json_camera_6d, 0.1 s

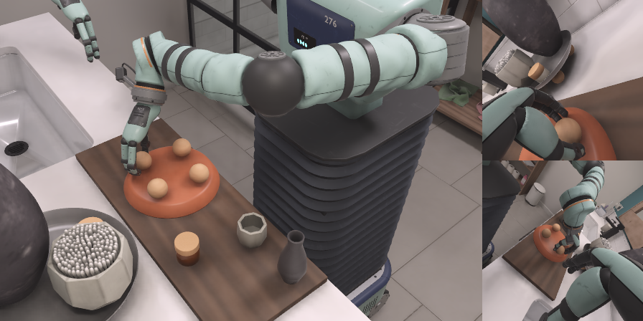R -321 -239 995, -1 74 68, 55 57 -61, 81, tips 13 -10 103, 18 89 104, 3 90 105. L -198 -2 937, -1 74 68, 26 -65 71, 42, tips 13 -12 104, 17 -67 105, 3 -68 105. Base. Camera 696, 0 -74 -68
{"right": {"position": [-0.321, -0.239, 0.995], "rotation": [0.834, -0.370, 0.410, 0.552, 0.568, -0.611], "gripper": 0.081, "thumb": [0.013, -0.010, 0.103], "index": [0.018, 0.089, 0.104], "middle": [0.003, 0.090, 0.105]}, "left": {"position": [-0.198, -0.002, 0.937], "rotation": [-0.966, -0.184, 0.184, 0.260, -0.652, 0.712], "gripper": 0.042, "thumb": [0.013, -0.012, 0.104], "index": [0.017, -0.067, 0.105], "middle": [0.003, -0.068, 0.105]}, "base": [0.000, 0.000, 0.000]}

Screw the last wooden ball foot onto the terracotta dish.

{"right": {"position": [-0.321, -0.239, 0.994], "rotation": [0.834, -0.370, 0.410, 0.552, 0.569, -0.610], "gripper": 0.081, "thumb": [0.013, -0.010, 0.103], "index": [0.018, 0.089, 0.104], "middle": [0.003, 0.090, 0.105]}, "left": {"position": [-0.197, -0.002, 0.937], "rotation": [-0.968, -0.177, 0.179, 0.252, -0.655, 0.713], "gripper": 0.044, "thumb": [0.013, -0.011, 0.104], "index": [0.017, -0.068, 0.105], "middle": [0.003, -0.066, 0.105]}, "base": [0.000, 0.000, 0.000]}
